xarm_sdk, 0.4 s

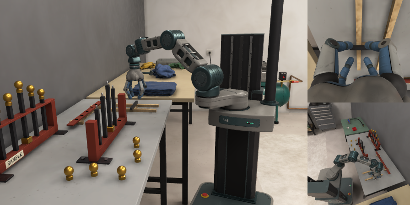R 30 -565 69, 0 0 -100, 87 -49 0, 53, tips 0 -36 157, 36 0 157, 0 36 157, -36 0 157. Base. Camera 1462 195 452, -88 -40 -26, -40 91 -3
arm.set_servo_cartesian([30.4, -564.8, 68.8, 179.9, 0.0, 60.5])
arm.set_gripper_position(278)
arm.move_thumb(0.0, -35.8, 157.2)
arm.move_index(35.9, 0.0, 157.0)
arm.move_middle(0.0, 35.7, 157.1)
arm.move_ring(-35.6, 0.0, 157.5)
base.move(0.0, 0.0, 0.0)

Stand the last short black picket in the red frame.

arm.set_servo_cartesian([30.3, -564.9, 65.6, 179.9, 0.3, 60.5])
arm.set_gripper_position(280)
arm.move_middle(0.0, 35.6, 157.2)
base.move(-0.1, 0.0, 0.0)
